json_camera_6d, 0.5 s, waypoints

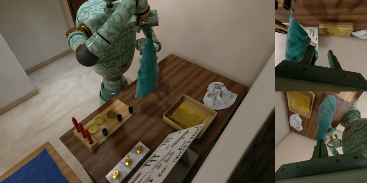R 57 -263 811, 28 41 87, -96 7 28, 1. L 101 -123 1063, 35 89 -29, 93 -29 25, 46. Base. Camera 897, -2 -69 -72
{"right": {"position": [0.057, -0.263, 0.811], "rotation": [-0.054, 0.909, -0.413, -0.958, 0.069, 0.277], "gripper": 0.001}, "left": {"position": [0.101, -0.123, 1.063], "rotation": [-0.136, 0.353, 0.926, 0.925, -0.289, 0.246], "gripper": 0.046}, "base": [0.000, 0.000, 0.000]}

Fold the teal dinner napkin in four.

{"right": {"position": [0.057, -0.263, 0.811], "rotation": [-0.061, 0.907, -0.416, -0.958, 0.064, 0.280], "gripper": 0.000}, "left": {"position": [0.098, -0.114, 1.032], "rotation": [-0.135, 0.352, 0.926, 0.926, -0.288, 0.244], "gripper": 0.027}, "base": [0.000, 0.000, 0.000]}
